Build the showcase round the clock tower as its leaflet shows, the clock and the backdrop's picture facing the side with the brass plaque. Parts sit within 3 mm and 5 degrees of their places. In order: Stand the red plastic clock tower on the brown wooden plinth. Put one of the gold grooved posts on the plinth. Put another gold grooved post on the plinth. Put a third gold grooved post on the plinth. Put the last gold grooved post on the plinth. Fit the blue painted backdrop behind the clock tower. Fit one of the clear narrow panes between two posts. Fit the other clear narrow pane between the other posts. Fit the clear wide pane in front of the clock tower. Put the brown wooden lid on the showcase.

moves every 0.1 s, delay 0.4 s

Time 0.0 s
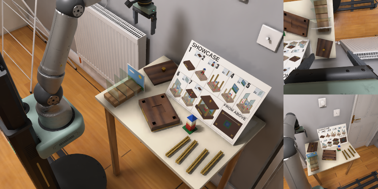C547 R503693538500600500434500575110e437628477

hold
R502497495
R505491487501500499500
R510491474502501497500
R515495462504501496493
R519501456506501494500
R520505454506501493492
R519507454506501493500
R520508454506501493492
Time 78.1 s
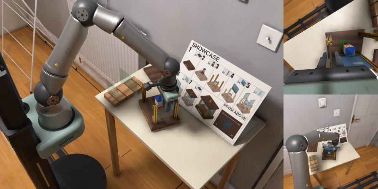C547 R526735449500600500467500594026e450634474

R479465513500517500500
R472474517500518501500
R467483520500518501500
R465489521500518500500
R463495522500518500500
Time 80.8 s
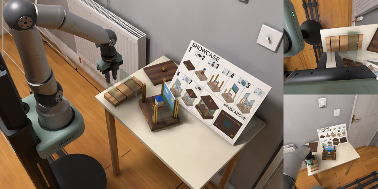C547 R465730488500600500575500566026e405619445

R500514499
R500508500
R500504500
hold
hold
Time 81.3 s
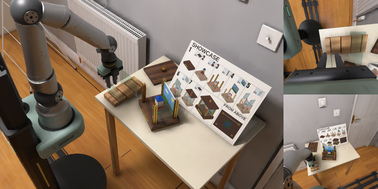C547 R465739488500600500575500566026e409619452

R500500500500500500474
hold
hold
hold
hold
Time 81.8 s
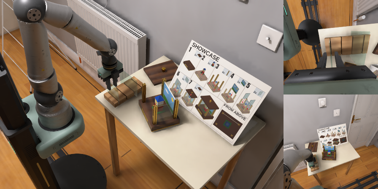C547 R465741487500600500575500566026e410619455

hold
R500488501
R500476500500499500500
R503468499500493500500e490501471
R508466499500488501500
R512466499500484501500
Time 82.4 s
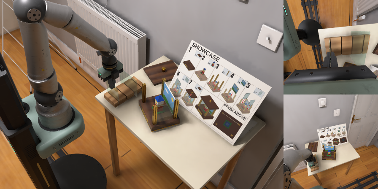C547 R465741488500600500575500566002e410619455

R516469499500482500500
R520472498500482500500
R523474498500482500500
R524476498500482500500
R526478497500482499500
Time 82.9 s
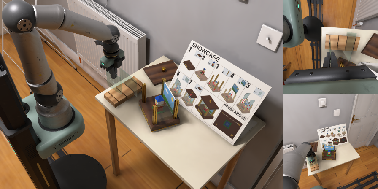C547 R469723487500600500561500579002e405619442

R527480497500481499500
R528481497500481500500
R530482498500482500500
R531484497500482499500
R532486496500482499500
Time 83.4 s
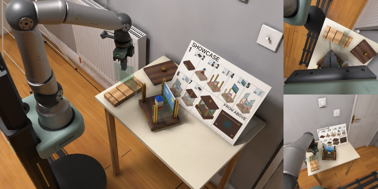C547 R482709486500600501530499596002e407619444

R532488496500482500500
R533492497500481500500
R533495497500482499500
R529502497500485499500
R524509497500489500500
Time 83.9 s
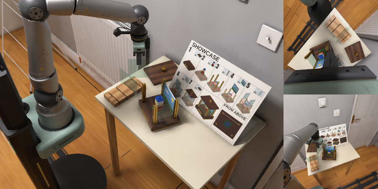C547 R499700484500600501495499600002e413619458

R514511498500494500500
R505509500e504503508
R500505500
hold
hold
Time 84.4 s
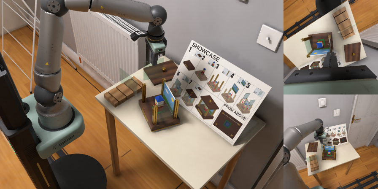C547 R514701482499600501468499595002e425624473

hold
hold
R500504500
R500509500
R501510500
R500508500
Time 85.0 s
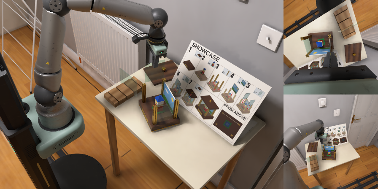C547 R515703482500600501467499595002e427625476

R500504500
hold
hold
R500511500
R500523500
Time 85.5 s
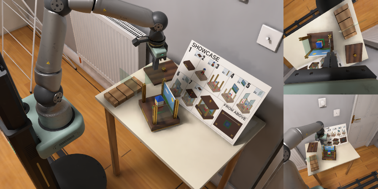C547 R515707482500600501467499595002e427625476

R500531500499500500500
R500532500
R500534500
R500533499
R500529500
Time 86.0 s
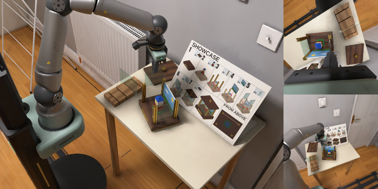C547 R515712482500600501467499594002e429626478

R500524500
R500517500
R500511500
hold
hold
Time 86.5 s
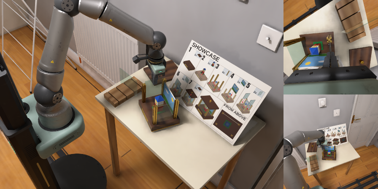C547 R515730482500600500467500594002e435629483

hold
R500501500500500500524
hold
R500500500
hold
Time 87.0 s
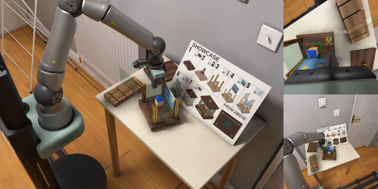C547 R515735482500600500467500594002e437631484

hold
hold
hold
hold
R500487500e494497499
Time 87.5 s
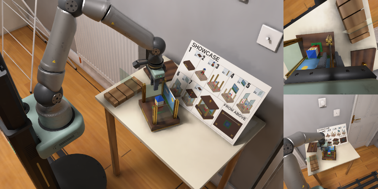C547 R515735482500600500467500594026e437631484

R499475500500502500500e488494496
R496472502500508500500
R494474504500514500500
R491478507500517500500
R487482509500518500500
R484487512500518500500
R481491513500518500500
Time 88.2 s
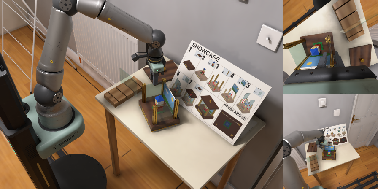C547 R514725482500600500475500597026e433629483

R481495513500517501500
R481497514500517501500
R480500514500518500500
R480503514500518500500
R480505514500517500500
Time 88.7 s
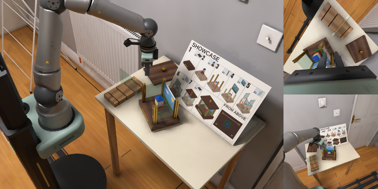C547 R506717488501600500509500600026e423625479

R481507514500517500500e489498498
R481508513500518500500
R482511513500518501500
R483513512500517501500
R484514511500517500500
